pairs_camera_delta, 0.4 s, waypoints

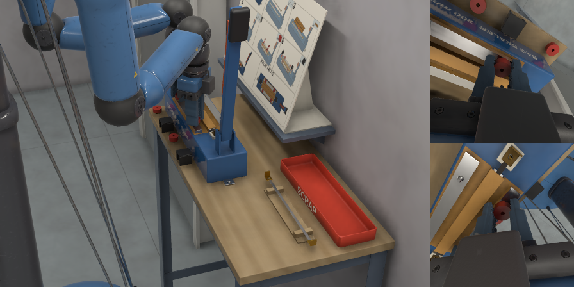R -49 -63 1750, 0 85 53, -38 49 -79, 23. L -91 -128 1854, 0 85 53, -62 -42 67, 23. Base. Camera 974, 0 -85 -53

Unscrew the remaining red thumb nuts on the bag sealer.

R: position x=+0 y=+0 z=+0 rotation rx=+0.2 ry=-40.6 rz=-25.5 grip=-10 | L: position x=-1 y=+0 z=+0 rotation rx=+0.2 ry=-40.4 rz=-25.4 grip=-10 | base forward=+0 left=+0 turn_left=+0.0
